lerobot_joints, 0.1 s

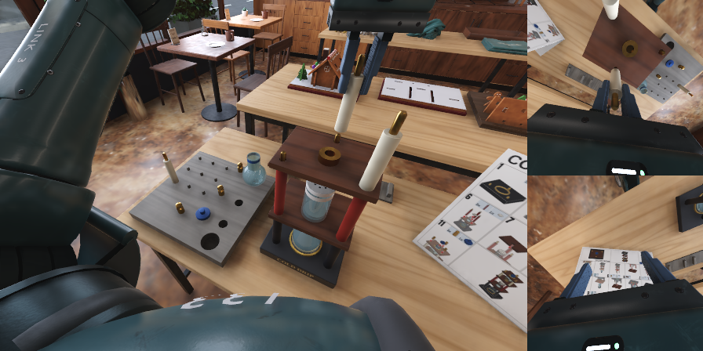R joints 126 74 -93 113 -66 115 -124, 338 -349 1105, -1 1 -100, 21 98 1, 88. L joints 120 19 -91 77 115 -104 81, 465 63 1142, 1 0 -100, -32 95 0, 21. Torso joints 343. Base. Head 27 45. Camera 102 37 1274, 64 32 -70, 45 -89 0
{"right_j1.pos": 126.3, "right_j2.pos": 74.5, "right_j3.pos": -92.7, "right_j4.pos": 113.2, "right_j5.pos": -66.3, "right_j6.pos": 115.2, "right_j7.pos": -123.8, "right_grip.pos": 80, "left_j1.pos": 119.7, "left_j2.pos": 18.5, "left_j3.pos": -90.5, "left_j4.pos": 77.2, "left_j5.pos": 115.3, "left_j6.pos": -104.4, "left_j7.pos": 80.7, "left_grip.pos": 19, "t1.pos": 342.8, "forward.pos": 0.0, "left.pos": 0.0, "turn_left.pos": 0.0, "pan.pos": 26.9, "tilt.pos": 44.6}

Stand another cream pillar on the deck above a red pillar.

{"right_j1.pos": 126.3, "right_j2.pos": 74.5, "right_j3.pos": -92.7, "right_j4.pos": 113.2, "right_j5.pos": -66.3, "right_j6.pos": 115.2, "right_j7.pos": -123.8, "right_grip.pos": 80, "left_j1.pos": 118.5, "left_j2.pos": 19.2, "left_j3.pos": -90.8, "left_j4.pos": 79.1, "left_j5.pos": 114.7, "left_j6.pos": -103.1, "left_j7.pos": 81.6, "left_grip.pos": 15, "t1.pos": 342.8, "forward.pos": 0.2, "left.pos": 0.2, "turn_left.pos": 0.0, "pan.pos": 26.8, "tilt.pos": 44.6}
